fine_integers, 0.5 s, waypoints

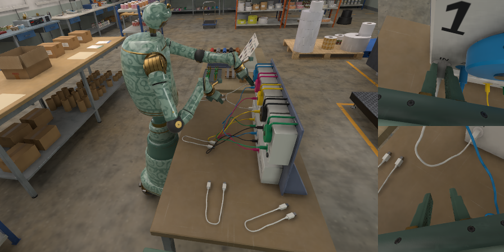R 409 -121 991, 54 35 -77, 53 -85 -1, 32. L 632 -71 1070, 62 -15 -77, -26 -97 -2, 15. Base. Camera 134 -1316 1674, 5 81 -58, 99 -10 -5
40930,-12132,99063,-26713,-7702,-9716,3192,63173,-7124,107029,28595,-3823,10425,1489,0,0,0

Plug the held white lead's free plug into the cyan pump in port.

41220,-12259,98911,-26709,-7686,-9671,3192,63532,-7232,106971,28593,-3856,10513,12,50,-18,-7
